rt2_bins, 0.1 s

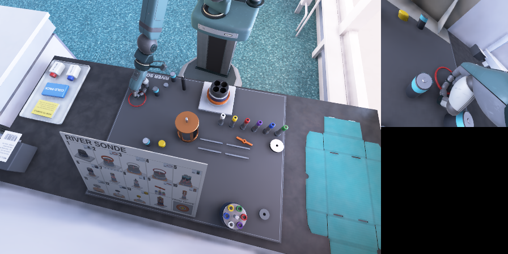R 576 -176 5, 0 0 -100, 94 -35 0, 0, tips 18 37 106, 19 52 108, 7 43 71. Base. Camera 909 216 732, -33 -15 -93, -36 93 -2

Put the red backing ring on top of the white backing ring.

0 128 128 131 128 128 128 254 128 128 128 128 128 128 128 128 128 128 128 128
